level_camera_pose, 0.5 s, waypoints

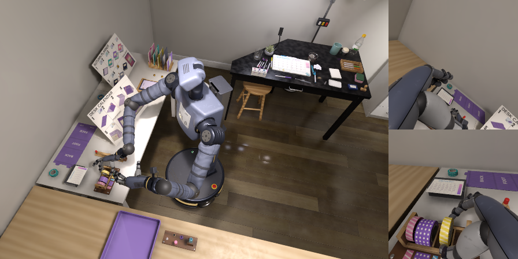R -494 1427 672, -26 78 -57, -95 -8 32, 77, tips 15 14 124, 21 76 126, 5 137 114, -16 131 108, -35 115 94. L -276 1080 530, -48 31 82, 87 4 50, 96, tips 15 12 123, 21 -106 124, 4 -106 125, -13 -107 122, -28 -104 102. Base. Camera 2264, 4 81 58, 100 -4 0
R377857418474578443405492532077t500500500i500500500m500500500r500500500l500500500 L431770382452531582587504550096t500500500i500500500m500500500r500500500l500500500 B500500500

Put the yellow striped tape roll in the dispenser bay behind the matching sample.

R377858418474578443405492532062t500503500i500496499l499502498
